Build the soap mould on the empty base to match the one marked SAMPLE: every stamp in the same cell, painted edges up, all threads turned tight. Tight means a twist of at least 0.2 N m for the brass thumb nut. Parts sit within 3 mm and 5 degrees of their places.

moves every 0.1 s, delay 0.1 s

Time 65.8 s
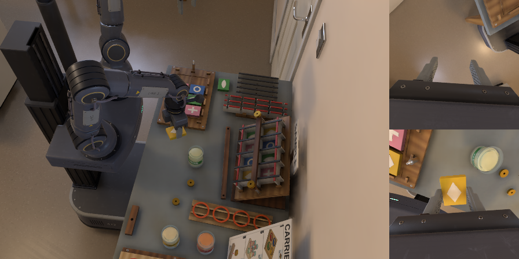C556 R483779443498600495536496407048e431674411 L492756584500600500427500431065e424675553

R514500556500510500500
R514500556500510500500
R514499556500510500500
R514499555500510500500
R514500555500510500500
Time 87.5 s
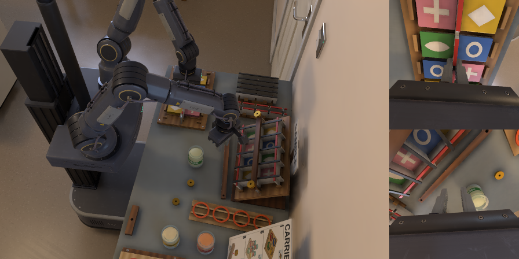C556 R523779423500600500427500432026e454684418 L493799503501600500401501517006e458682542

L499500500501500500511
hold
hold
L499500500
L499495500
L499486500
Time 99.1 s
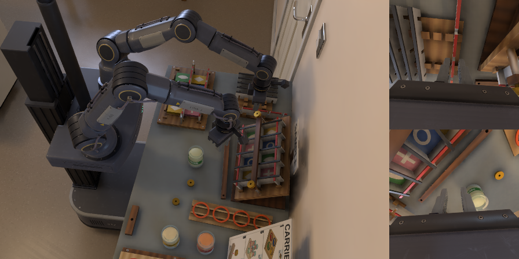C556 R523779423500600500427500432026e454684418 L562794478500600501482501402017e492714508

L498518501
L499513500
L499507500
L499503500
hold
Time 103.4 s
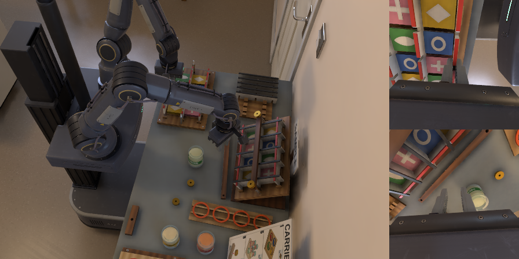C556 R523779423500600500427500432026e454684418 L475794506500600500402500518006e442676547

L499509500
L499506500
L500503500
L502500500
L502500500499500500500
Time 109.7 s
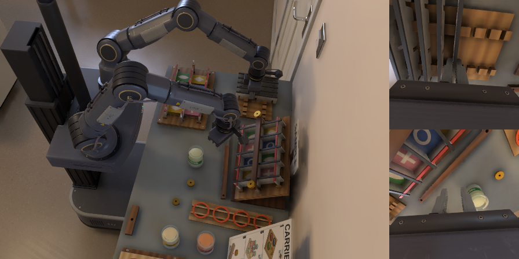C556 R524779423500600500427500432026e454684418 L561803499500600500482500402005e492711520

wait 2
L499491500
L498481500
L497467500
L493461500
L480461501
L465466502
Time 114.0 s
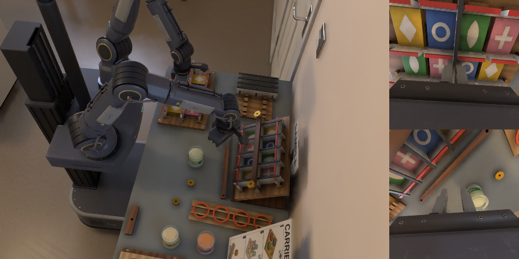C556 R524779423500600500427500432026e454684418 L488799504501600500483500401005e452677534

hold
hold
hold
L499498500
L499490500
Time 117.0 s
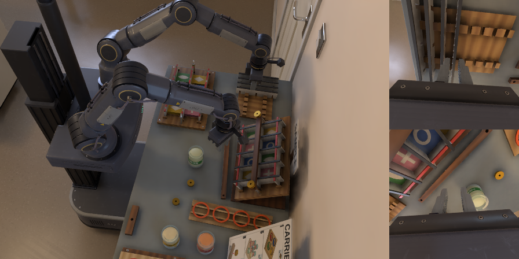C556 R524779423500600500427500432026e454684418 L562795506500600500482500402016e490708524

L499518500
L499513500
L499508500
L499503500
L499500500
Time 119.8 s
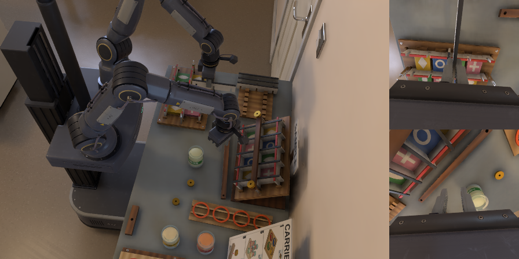C556 R524779423500600500427500432026e454684418 L511780496500600500482500402005e457679531

L446501488
L450505489
L458511491
L474516494
L489517498
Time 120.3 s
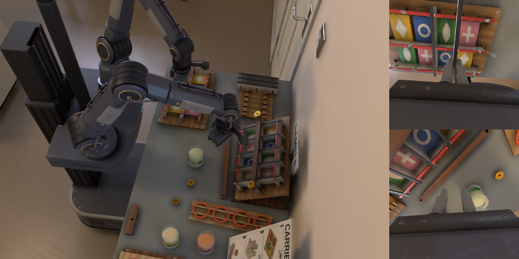C556 R523779423500600500427500432026e454684418 L486783491500600500482500402005e445675534

L497512500
hold
hold
hold
L499506500
L499512500500499499500
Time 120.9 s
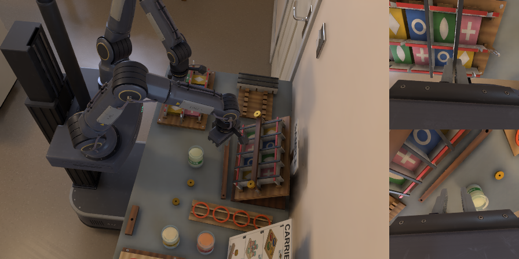C556 R524779423500600500427500432026e454684418 L485787490500600500482500402005e446675533

L499515500
L499515500
L499513500
L499511500
L499509500
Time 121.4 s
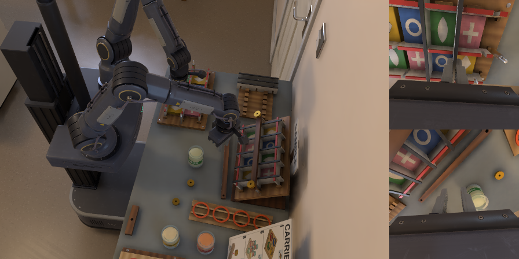C556 R524779423500600500427500432026e454684418 L485795490501600500483500401005e451676528

L499508500
L499505500
hold
hold
hold
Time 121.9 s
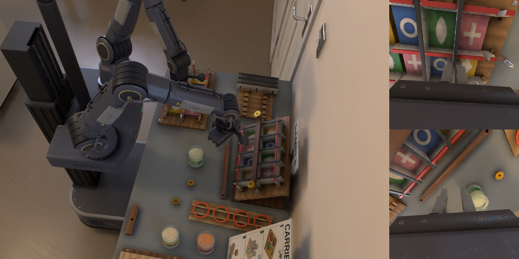C556 R524779423500600500427500432026e454684418 L485798490501600500483500401005e453677526

L500502500
L500504500
L499503500
L499501500499501500511
hold
L499500501500500500500
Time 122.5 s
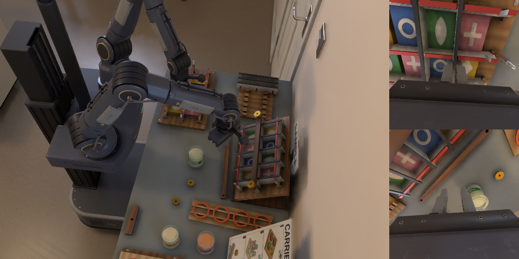C556 R524779423500600500427500432026e454684418 L485799490500600500482500402005e454678526

hold
L499498500
L499490500
L501479500
L510470503
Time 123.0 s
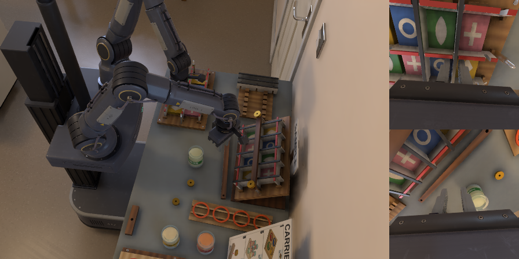C556 R524779423500600500427500432026e454684418 L485798490500600500482500402016e453677527

L522468507
L538478512
L549489515
L555497517
L556499517
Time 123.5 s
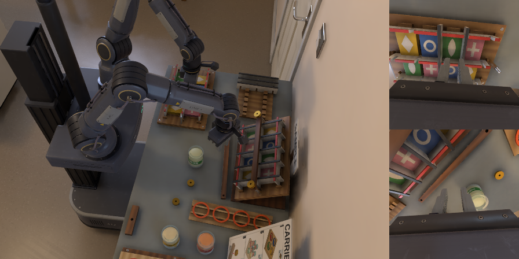C556 R523779423500600500427500432026e454684418 L500786494500600500482500402016e452677532

L554499517
L554499517
L555500517
L554500516
L555500516
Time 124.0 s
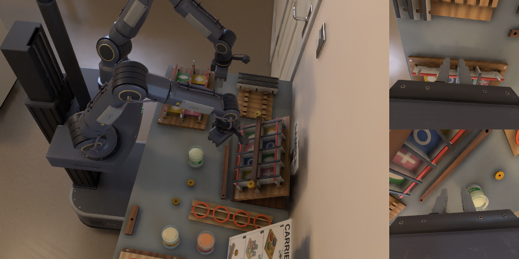C556 R524779423500600500427500432026e454684418 L529786503500600500482500402016e468686530

L555500517
L553502516
L547505514
L534511510
L520515506
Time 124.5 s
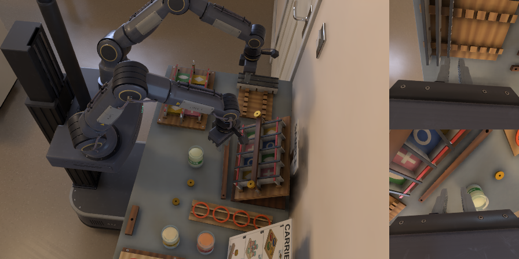C556 R524779423500600500427500432026e454684418 L557787511500600500482500402016e485702528

L507510502
hold
L499499500
hold
L500500500500501500500
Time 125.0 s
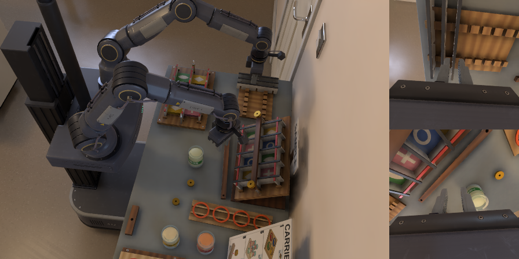C556 R523779423500600500427500432026e454684418 L563792513500600500482500402016e489708528

L500505500
L499511500
L499517500
L499520500
L499518500
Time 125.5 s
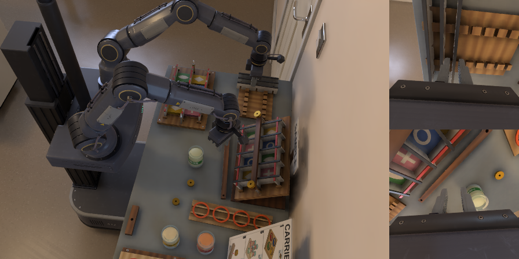C556 R524779423500600500427500432026e454684418 L563797513500600500481500402016e491710528

L499514500
L499507500
L499503499
hold
hold
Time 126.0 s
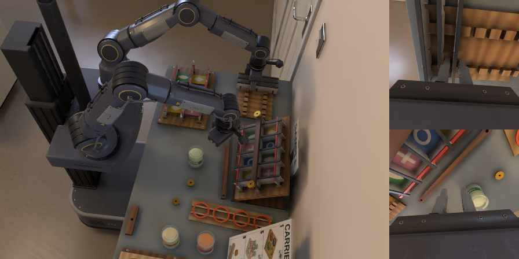C556 R524779423500600500427500432026e454684418 L563803513500600500481500402016e492712527

L499499500500500500484
hold
hold
hold
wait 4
L499490500
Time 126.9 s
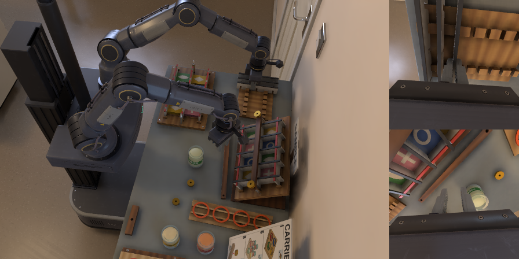C556 R524779423500600500427500432026e454684418 L563803512500600500481500402005e492712527

L498480500
L497467500
L493461500
L480461501
L466468503
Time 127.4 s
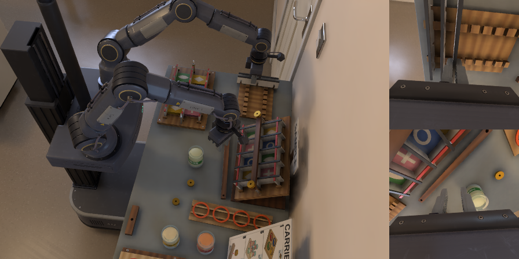C556 R524779423500600500427500432026e454684418 L562791513500600500481500402005e489707528

L454475503
L449485504
L448493503
L447497504
L446498503
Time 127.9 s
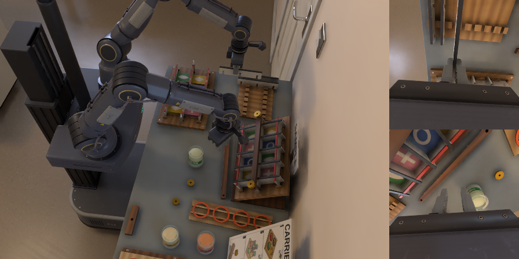C556 R523779423500600500427500432026e454684418 L540780515501600500481500402005e471688534

L447499504
L447499503500499500500
L446499504
L446499504
L448501504
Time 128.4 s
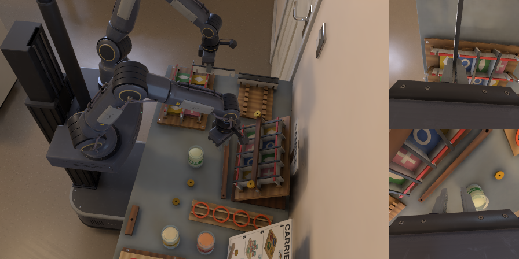C556 R524779423500600500427500432026e454684418 L512780517501600500482500402005e451678541

L452506503
L459512502
L476516501
L490516500
L498510500
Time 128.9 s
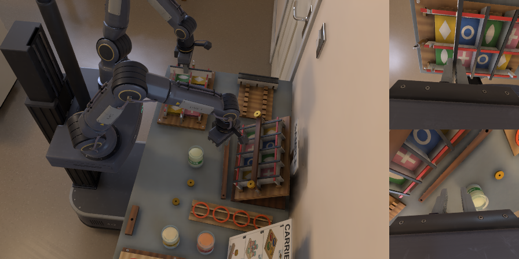C556 R523779423500600500427500432026e454684418 L491785518501600500482500402005e438675547

L499504500
hold
hold
L499505500
L499510499
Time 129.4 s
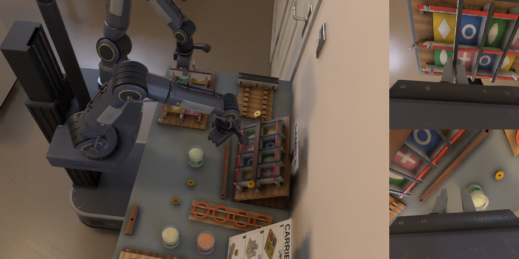C556 R524779423500600500427500432026e454684418 L490788519500600500482500402005e439675546

L499514499
L499515500
L499514500
L499511500
L499509500
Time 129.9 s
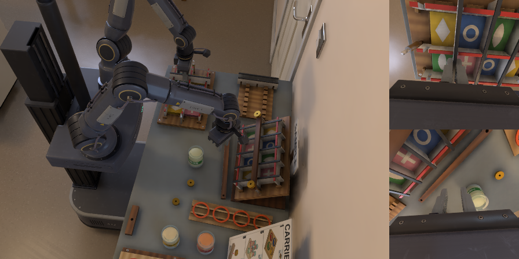C556 R524779423500600500427500432026e454684418 L490795518500600500482500402005e445677544

L499508500
hold
L499501500
hold
hold
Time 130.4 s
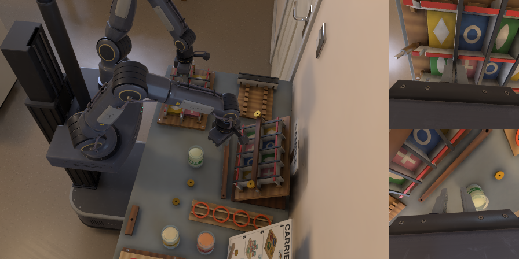C556 R524779423500600500427500432026e454684418 L490798518500600500482500402005e448677542

L500502500
L500504500
L499504500
L499502500501500500511
hold
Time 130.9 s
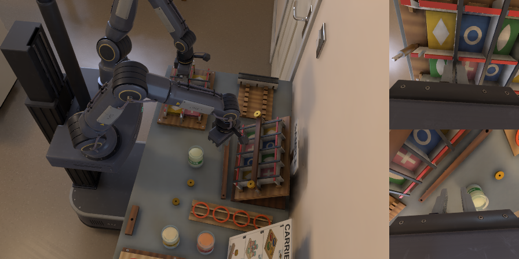C556 R524779423500600500427500432026e454684418 L490800518500600500482500402005e450678542

hold
hold
hold
hold
L499497500
L499489500
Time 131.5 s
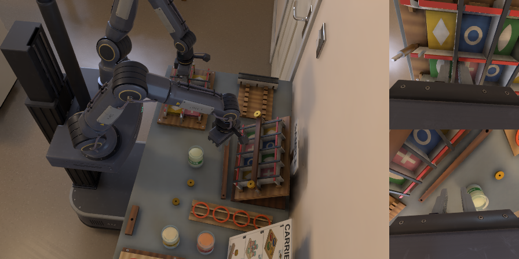C556 R524779423500600500427500432026e454684418 L490800518500600501482501402016e450678541

L500480500
L507469500
L516464500
L532469500
L546480500
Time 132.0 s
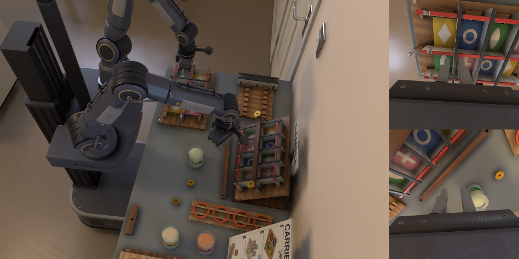C556 R523779423500600500427500432026e454684418 L493788519500600501482501402016e443676545

L555491501
L556497501
L554499501
L555499501
L555500501
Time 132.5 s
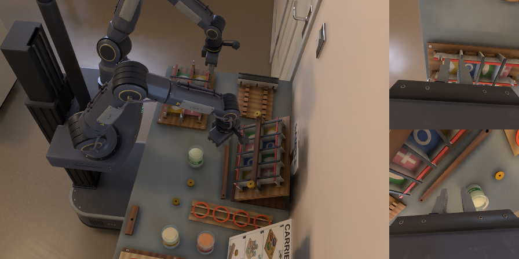C556 R524779423500600500427500432026e454684418 L521783519500600501482500402016e459681539

L555500501
L555500501500501499500
L554502502
L551507501
L544513501
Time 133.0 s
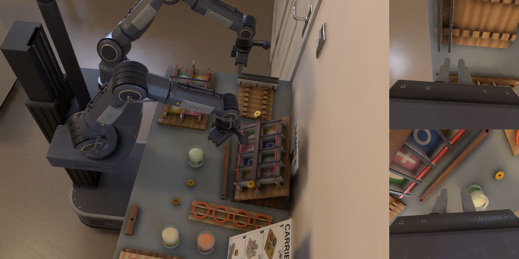C556 R524779423500600500427500432026e454684418 L550784519500600501481500402016e479695533

L530518501
L516519501
L506512500
hold
hold
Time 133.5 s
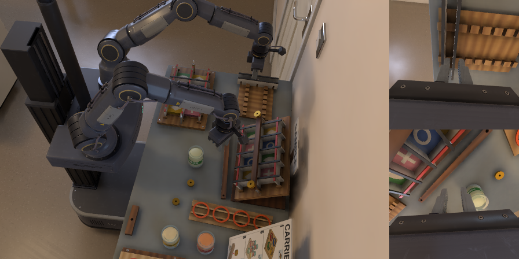C556 R524779423500600500427500432026e454684418 L564792519500600500481500402016e490709530

hold
L499505500
L499511500
L498518500
L498520500
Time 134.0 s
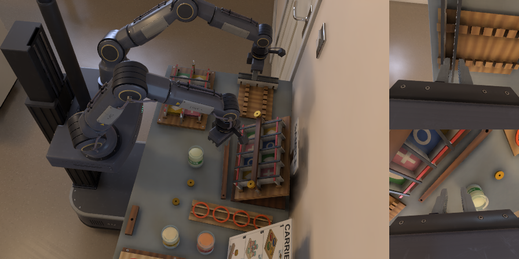C556 R524779423500600500427500432026e454684418 L564794519500600501482501402016e491710530

L498518500
L499512499
L499506499
L499503500
hold
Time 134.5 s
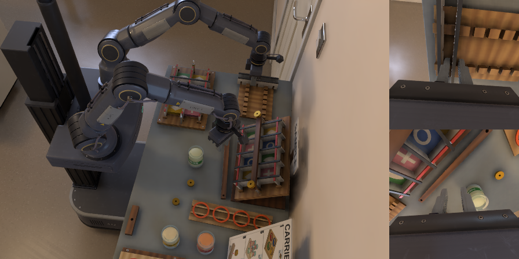C556 R524779423500600500427500432026e454684418 L564802519500600501482501402016e492712530

hold
L499499500499500500484
hold
L499499500500500500500
hold
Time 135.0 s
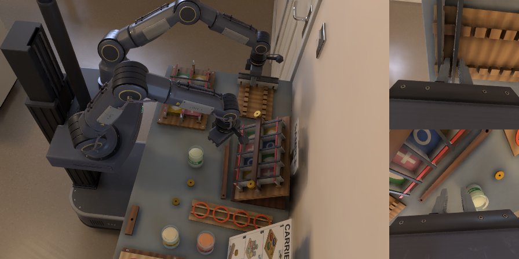C556 R524779423500600500427500432026e454684418 L564802519500600500482500402016e492713530

hold
hold
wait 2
L499489500
L499478500
L497465498
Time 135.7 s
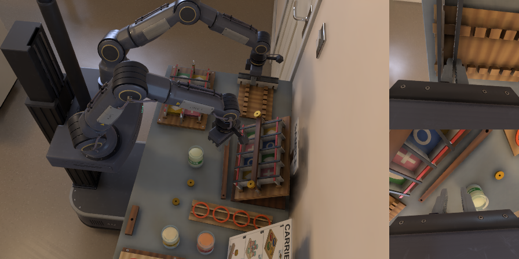C556 R524779423500600500427500432026e454684418 L564801519500600500482500402005e492712530

L491458495
L478459488
L464468481
L454479476
L450487474
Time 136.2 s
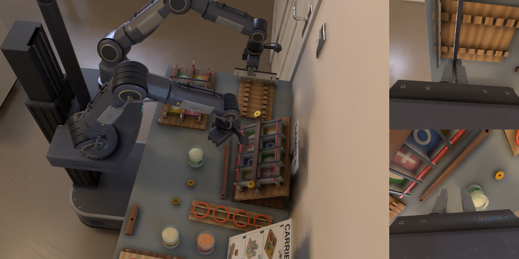C556 R524779423500600500427500432026e454684418 L556783515501600500482500402005e483699530

L449494473
L450497473
L449499473
L450499473
L450499473
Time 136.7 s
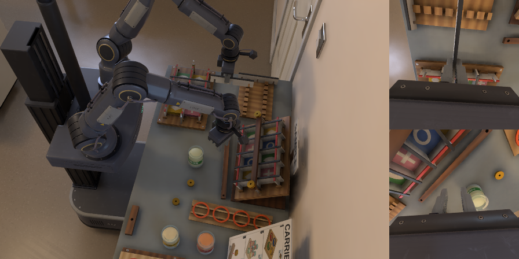C556 R524779423500600500427500432026e454684418 L530780501501600500482500402005e466684530

L449499473
L450499474500499501500
L449499473
L450499473
L450500473
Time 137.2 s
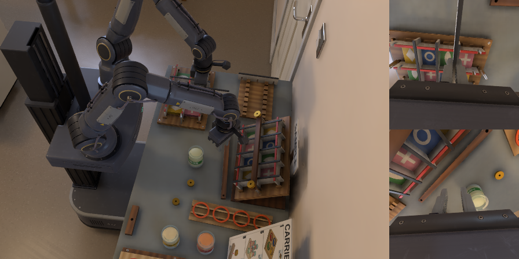C556 R524779423500600500427500432026e454684418 L504780488500600500482500402005e454677529

L454505476
L461511479
L475516487
L489518495
L497512499
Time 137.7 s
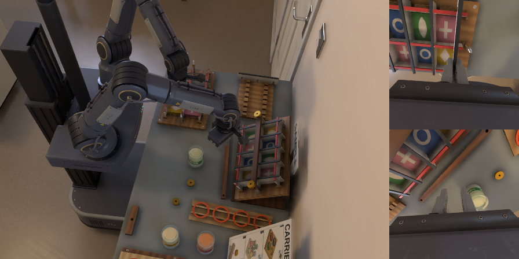C556 R523779423500600500427500432026e454684418 L483784476500600501482501402005e448675525

hold
hold
L499505501
L500511501499500499500
L500515500
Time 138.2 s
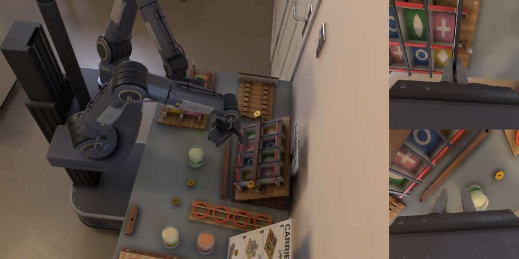C556 R523779423500600500427500432026e454684418 L482788476500600500482500402005e450676523

L499515500
L499513500
L499511500
L499509500
L499508501
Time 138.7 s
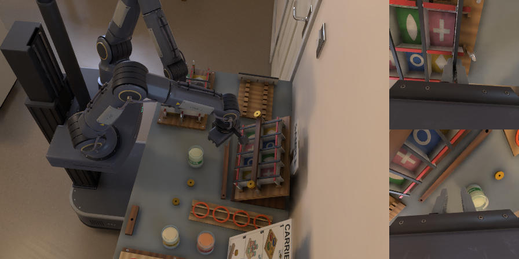C556 R524779423500600500427500432026e454684418 L482795476500600500482500402005e454678519

L499505501
hold
hold
hold
L499502500
L500504500
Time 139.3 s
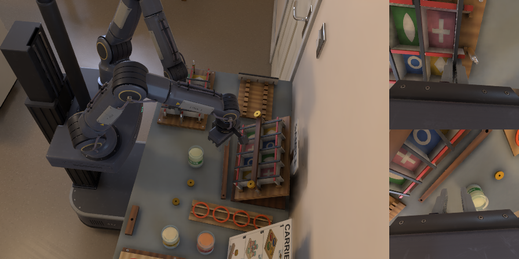C556 R523779423500600500427500432026e454684418 L482798476500600500482500402005e455678518

L500503500
L499501500500500500511
hold
hold
hold
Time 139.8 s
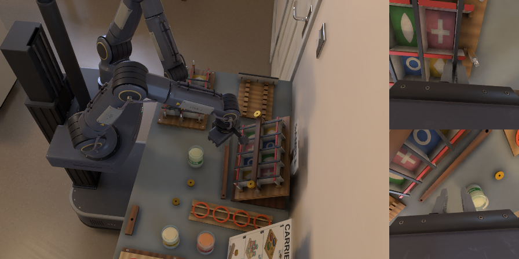C556 R524779423500600500427500432026e454684418 L482799476500600500482500402013e456679516

L500498500
L499491501
L500481501
L506472505
L515468510
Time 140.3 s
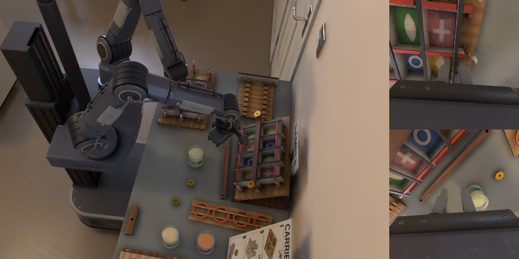C556 R524779423500600500427500432026e454684418 L483796476500600500482500402016e454678519

L529476518
L540487524
L546495528501500500500
L545499529
L545500530
